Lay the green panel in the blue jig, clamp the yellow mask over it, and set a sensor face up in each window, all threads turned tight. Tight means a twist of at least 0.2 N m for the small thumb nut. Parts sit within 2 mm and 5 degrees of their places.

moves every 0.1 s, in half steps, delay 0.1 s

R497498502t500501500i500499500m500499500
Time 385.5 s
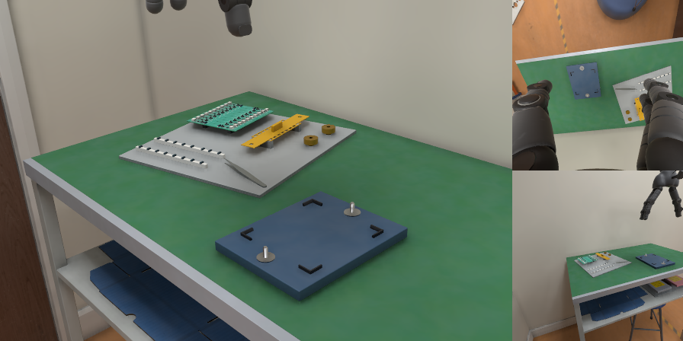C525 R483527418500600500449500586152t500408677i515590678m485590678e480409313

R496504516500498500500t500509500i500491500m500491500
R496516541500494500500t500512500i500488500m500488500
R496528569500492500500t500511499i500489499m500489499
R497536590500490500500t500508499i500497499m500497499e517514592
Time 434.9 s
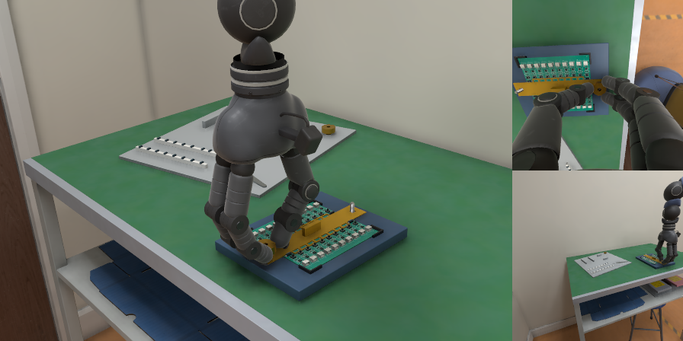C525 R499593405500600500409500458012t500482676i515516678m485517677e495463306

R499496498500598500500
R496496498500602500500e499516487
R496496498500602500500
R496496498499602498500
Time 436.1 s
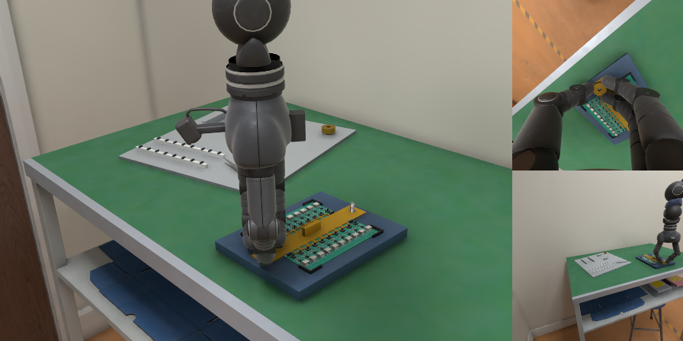C525 R498592404500600500517500599012t500482676i515516678m485518677e494472302

R496496500500598500500
R495496503500598500500e500518496
R495496503499598498500
R495496503499596498500e500510500
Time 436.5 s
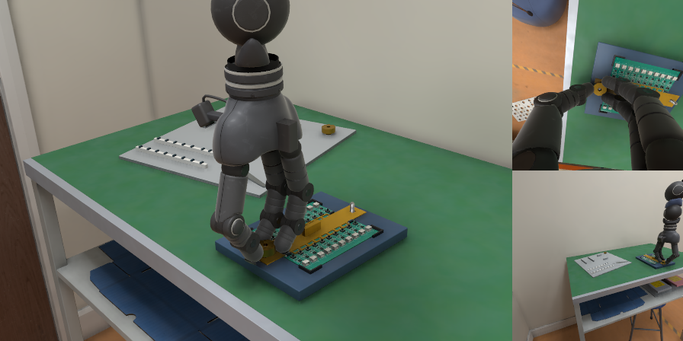C525 R497592404500600500571500571012t500482676i515516678m485517677e494474301

R497496502500572500500
R498496501500536500500
hold
hold
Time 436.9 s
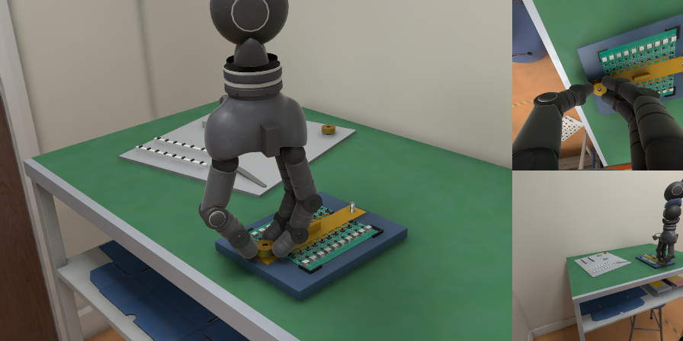C525 R497593404500600500594500535012t500482676i515516678m485517677e494475301

Rm500497499
Rt500503499i500497499m500498500e502494499
R497496499500498500500t500499500i500501500m500501500
R497496499500496500500t500498500i500502500m500502500
R497496499500488500500t500497500i500503500m500503500e500476504
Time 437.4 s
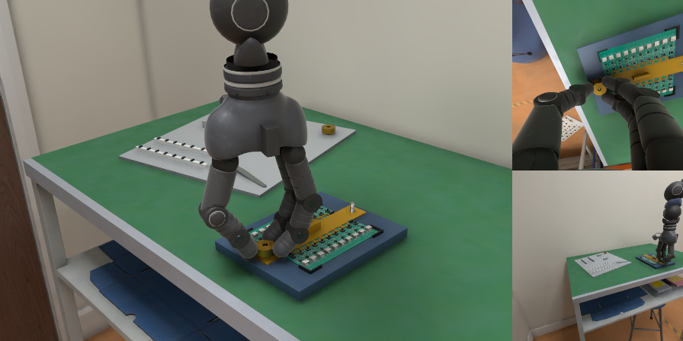C525 R497592404500600500593500536014t500482676i515517678m485518678e494474302

R497496499500456500500t500496500i500504500m500504500
R499496498500422500500t500497500i500503500e500478500
R499498498500404500500t500498500i500503500m500501500
R502496499500402500500e500486500
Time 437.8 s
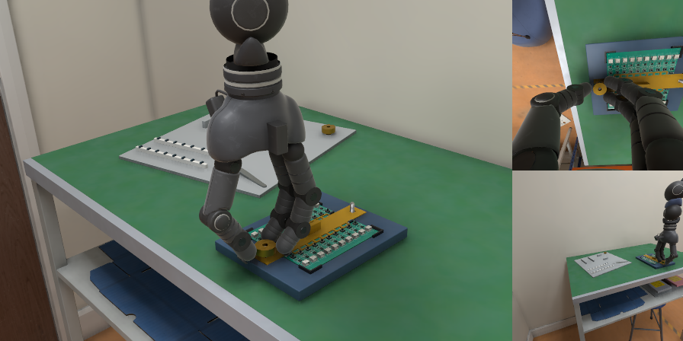C525 R497592404500600500578500562021t500478677i515521678m485522678e495470302

R499496498500402500500t500499500
R500498500500402500500e500486500
R500498500500402500500
R501496502500402500500m500501501e500484504
